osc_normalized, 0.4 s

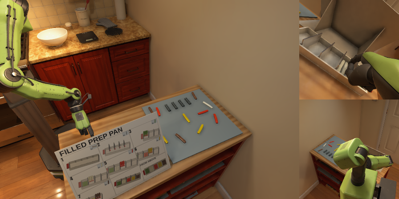R 68 -525 54, -6 -10 -99, -29 -95 11, 0, tips 33 78 95, 29 110 121, 5 40 64, -10 37 59. Base. Camera -71 -1150 830, 50 52 -69, 71 -70 -1

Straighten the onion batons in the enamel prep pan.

[0.002, 0.013, -0.206, 0.057, 0.057, -0.019, 1.00, 0.000, 0.000, 0.000, 0.000, 0.000, 0.000, 0.000, 0.000, 0.000, 0.000, 0.000, 0.000, 0.000, 0.000, 0.000]
